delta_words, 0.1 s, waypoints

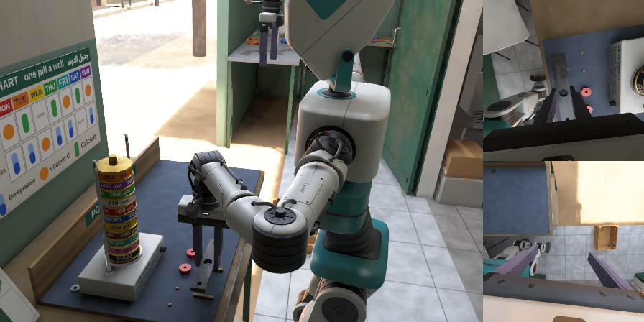R 109 317 1544, 0 100 0, 33 0 94, 128. L -61 653 805, 0 100 0, -98 -1 18, 34. Base. Camera 1596, 1 43 90, 100 -3 0

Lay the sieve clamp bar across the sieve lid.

R right 0 L left 8 up 53 away 2 tipaway 0 close 34 B500500500
